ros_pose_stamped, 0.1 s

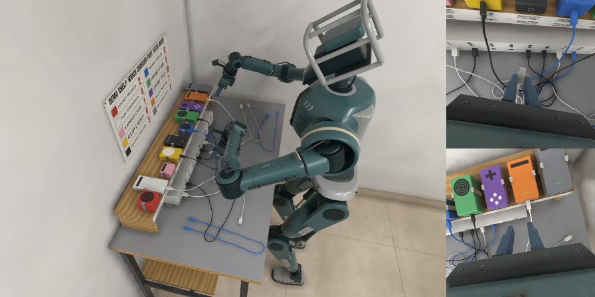R 536 -328 210, 43 -1 -90, -1 -100 1, 28. L 469 16 119, 50 -10 -86, -21 -98 -1, 15. Base. Camera 218 894 1060, 17 -69 -71, -97 -23 -1
right_pose: {position: {x: 0.5355, y: -0.3276, z: 0.2100}, orientation: {x: 0.976, y: -0.006, z: 0.218, w: 0.005}}
right_gripper: {position: 0.0280}
left_pose: {position: {x: 0.4691, y: 0.0157, z: 0.1187}, orientation: {x: 0.959, y: -0.103, z: 0.261, w: 0.025}}
left_gripper: {position: 0.0150}
base: {forward: 0.0000, left: 0.0000, turn_left: 0.000}

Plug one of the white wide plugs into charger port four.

right_pose: {position: {x: 0.5356, y: -0.3277, z: 0.2098}, orientation: {x: 0.976, y: -0.006, z: 0.218, w: 0.005}}
left_pose: {position: {x: 0.4872, y: 0.0198, z: 0.0916}, orientation: {x: 0.964, y: -0.015, z: 0.266, w: 0.000}}
left_gripper: {position: 0.0003}
